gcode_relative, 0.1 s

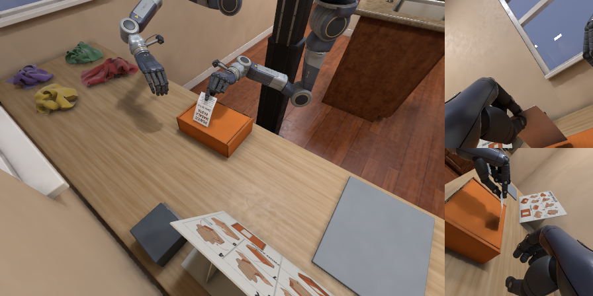R 538 -212 162, 21 26 -94, 13 95 29, 31, tips 15 24 125, 21 70 126, 4 70 125, -13 71 122, -28 72 109. L 470 -27 166, 85 5 -52, -51 -14 -85, 0, tips 15 -44 122, 17 -52 126, 6 -45 62, -10 -43 56, -22 -41 51. Base. Camera 907 396 638, -47 -39 -79, -61 79 -2

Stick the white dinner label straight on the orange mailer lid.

T1 G91 G1 X-2.0 Y10.1 Z-1.4 A-1.2 B0.7 C0.0 S31.4
T2 G91 G1 X-0.6 Y0.3 Z-0.9 A-0.2 B0.2 C0.3 S0.0
